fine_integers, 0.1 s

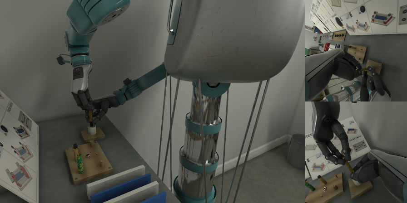R 398 32 861, 5 89 -45, 100 -6 0, 0, tips 15 35 124, 16 56 125, 7 45 62. L 398 38 919, -22 -29 -93, 16 -95 26, 0, tips 16 -40 124, 24 -56 125, 6 -53 125. Base. Camera 136 626 1157, 7 -94 -33, -100 -9 3
39776,3170,86093,-15981,-15133,-9816,1,1510,3538,12421,1613,5587,12479,669,4493,6239,39813,3802,91853,28361,1838,-3497,0,1605,-4022,12364,2430,-5555,12510,593,-5331,12452,0,0,0

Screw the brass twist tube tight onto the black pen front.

39850,3045,86083,-15992,-15137,-9823,0,1727,5454,11718,1956,3945,11804,666,4500,6238,39857,3717,91853,28545,-4670,-4385,0,1661,-5213,11953,2198,-4852,12332,609,-4870,12296,-6,-1,0
